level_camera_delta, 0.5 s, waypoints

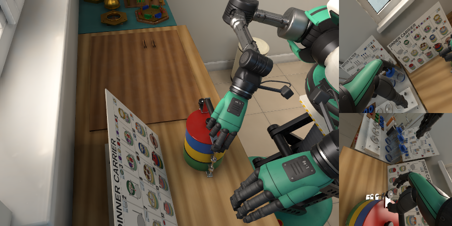R 154 598 451, -23 97 8, -35 0 -94, 52, tips 15 13 124, 24 80 126, 6 80 125, -10 40 66, -21 39 59. L 195 487 232, 0 100 0, 98 0 18, 96, tips 15 12 123, 21 -106 124, 4 -106 125, -13 -107 122, -28 -104 102. Base. Camera 802, 2 74 67, 100 -2 0

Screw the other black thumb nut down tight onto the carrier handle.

R500505500500500500485t500509499i500490499m500491499r500500499l499500499 L500500500 B500500500
